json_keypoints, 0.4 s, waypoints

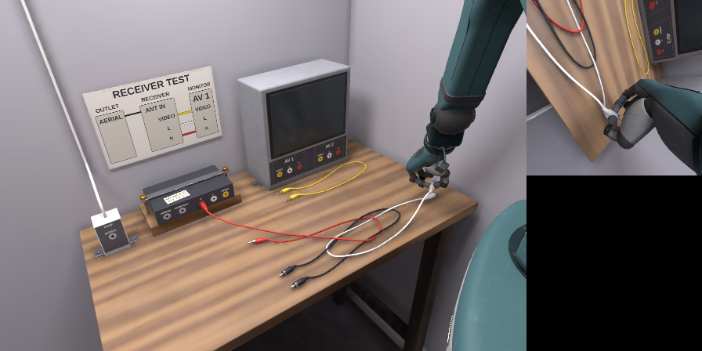R 282 -458 49, -42 -30 -86, 90 -26 -35, 0, tips 18 36 106, 19 56 108, 7 45 62. Camera 151 368 568, 54 -66 -52, -80 -59 -8
{"arm": {"points": [332.3, -422.1, 152.2, 273.4, -455.7, 52.7, 291.5, -460.8, 45.7], "thumb": [17.6, 35.6, 105.9], "index": [19.4, 56.3, 107.9], "middle": [6.5, 45.0, 62.3]}}

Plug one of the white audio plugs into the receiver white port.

{"arm": {"points": [353.9, -381.9, 140.1, 305.8, -454.6, 56.9, 320.9, -446.9, 44.1], "thumb": [20.2, 52.3, 96.5], "index": [22.5, 39.2, 95.7], "middle": [6.5, 45.0, 62.2]}}
